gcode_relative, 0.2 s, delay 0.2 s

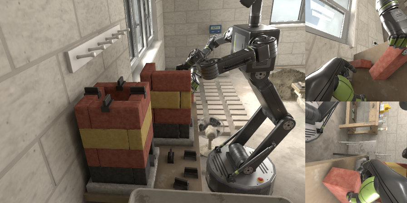R 364 -217 92, 64 33 -69, -45 89 1, 31, tips 17 16 125, 16 79 126, 6 45 63, -10 43 56, -22 42 51. L 450 -103 239, 36 18 -92, -45 89 0, 42, tips 15 -7 125, 15 -86 126, 6 -43 74, -10 -40 66, -22 -39 60. Base. Camera 659 1380 813, 0 -90 -44, -100 4 -7

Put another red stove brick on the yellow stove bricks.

T1 G91 G1 X0.0 Y0.0 Z0.0 A0.0 B0.0 C0.0 S16.3
T2 G91 G1 X16.3 Y-18.6 Z-35.5 A0.3 B-0.4 C-0.4 S41.6
